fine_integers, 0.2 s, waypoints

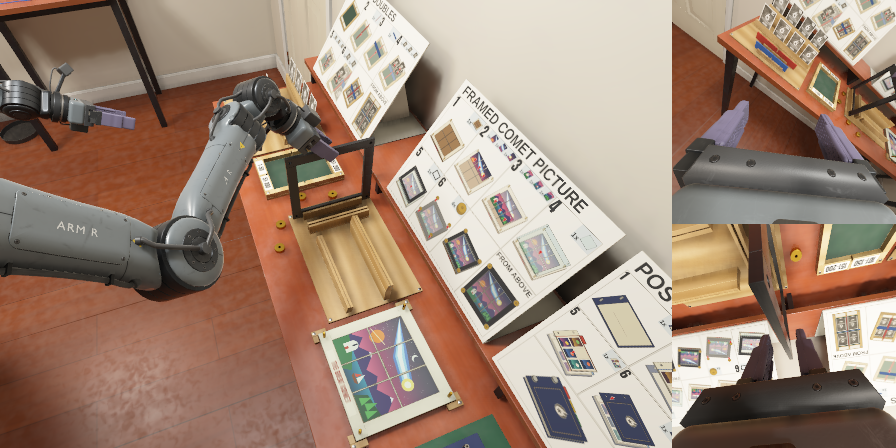R 652 -147 209, 58 -27 -77, 41 91 0, 34. L 394 327 172, 80 -26 -53, -8 -94 34, 94. Base. Camera 182 -654 807, 44 45 -78, 71 -70 -1
65198,-14736,20885,5153,24016,-1930,3371,39408,32684,17195,24817,1208,12799,9400,0,0,0

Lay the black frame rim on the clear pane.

65206,-14717,20883,5152,24016,-1930,0,39448,32686,17228,24817,1209,12798,9400,14,-6,0
